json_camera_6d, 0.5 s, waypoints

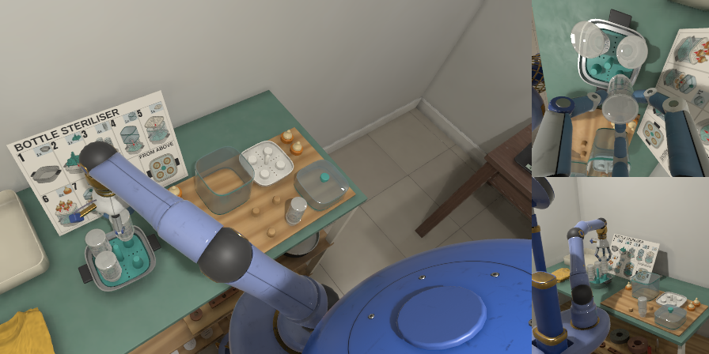R -370 103 985, -15 55 82, -29 -82 49, 42, tips 0 -29 145, 25 14 146, -25 14 145. Base. Camera 1111, 14 -55 -82
{"arm": {"position": [-0.370, 0.103, 0.985], "rotation": [-0.944, 0.169, -0.282, -0.293, -0.820, 0.492], "gripper": 0.042, "thumb": [0.000, -0.029, 0.145], "index": [0.025, 0.014, 0.146], "middle": [-0.025, 0.014, 0.145]}, "base": [0.000, 0.000, 0.000]}

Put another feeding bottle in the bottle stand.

{"arm": {"position": [-0.373, 0.114, 1.000], "rotation": [-0.945, 0.170, -0.281, -0.294, -0.819, 0.492], "gripper": 0.027, "thumb": [0.000, -0.002, 0.133], "index": [-0.007, -0.004, 0.126], "middle": [0.006, -0.004, 0.126]}, "base": [0.000, 0.000, 0.000]}
